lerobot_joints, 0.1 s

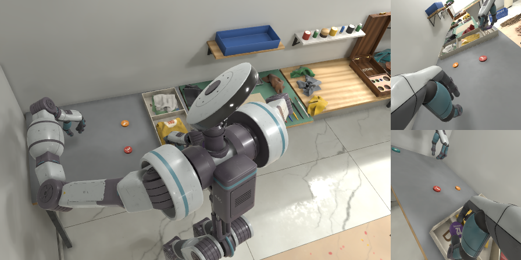R joints 52 55 -84 138 3 -76 79, 414 -107 61, 3 2 -100, 98 18 3, 22, tips 24 29 133, 25 87 135, 8 55 81. L joints 61 39 -39 74 83 -82 -66, 750 280 108, -1 6 -100, -11 99 6, 22, tips 21 -37 153, 30 -79 155, 6 -79 154. Torso joints 523. Base. Camera -381 511 1531, 45 -42 -78, -58 -81 10
{"right_j1.pos": 52.3, "right_j2.pos": 55.5, "right_j3.pos": -83.9, "right_j4.pos": 138.3, "right_j5.pos": 2.8, "right_j6.pos": -75.8, "right_j7.pos": 78.5, "right_grip.pos": 18, "right_thumb_x.pos": 23.9, "right_thumb_y.pos": 28.6, "right_thumb_z.pos": 133.2, "right_index_x.pos": 25.5, "right_index_y.pos": 87.2, "right_index_z.pos": 135.3, "right_middle_x.pos": 8.4, "right_middle_y.pos": 54.7, "right_middle_z.pos": 81.2, "left_j1.pos": 61.2, "left_j2.pos": 38.5, "left_j3.pos": -39.5, "left_j4.pos": 73.7, "left_j5.pos": 83.1, "left_j6.pos": -81.7, "left_j7.pos": -66.4, "left_grip.pos": 19, "left_thumb_x.pos": 21.4, "left_thumb_y.pos": -36.7, "left_thumb_z.pos": 153.3, "left_index_x.pos": 30.1, "left_index_y.pos": -79.4, "left_index_z.pos": 154.8, "left_middle_x.pos": 5.9, "left_middle_y.pos": -79.2, "left_middle_z.pos": 154.4, "t1.pos": 522.8, "forward.pos": 0.0, "left.pos": 0.0, "turn_left.pos": 0.0}

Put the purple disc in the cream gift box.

{"right_j1.pos": 51.2, "right_j2.pos": 51.2, "right_j3.pos": -83.3, "right_j4.pos": 137.7, "right_j5.pos": 0.9, "right_j6.pos": -84.8, "right_j7.pos": 83.9, "right_grip.pos": 6, "right_thumb_x.pos": 23.9, "right_thumb_y.pos": 31.5, "right_thumb_z.pos": 132.2, "right_index_x.pos": 25.4, "right_index_y.pos": 83.8, "right_index_z.pos": 134.3, "right_middle_x.pos": 8.4, "right_middle_y.pos": 54.8, "right_middle_z.pos": 81.1, "left_j1.pos": 61.2, "left_j2.pos": 38.5, "left_j3.pos": -39.4, "left_j4.pos": 73.8, "left_j5.pos": 83.1, "left_j6.pos": -81.7, "left_j7.pos": -66.4, "left_grip.pos": 19, "left_thumb_x.pos": 21.5, "left_thumb_y.pos": -36.5, "left_thumb_z.pos": 153.7, "left_index_x.pos": 29.7, "left_index_y.pos": -79.6, "left_index_z.pos": 154.8, "left_middle_x.pos": 6.0, "left_middle_y.pos": -79.5, "left_middle_z.pos": 154.6, "t1.pos": 522.6, "forward.pos": -0.1, "left.pos": 0.1, "turn_left.pos": 0.0}
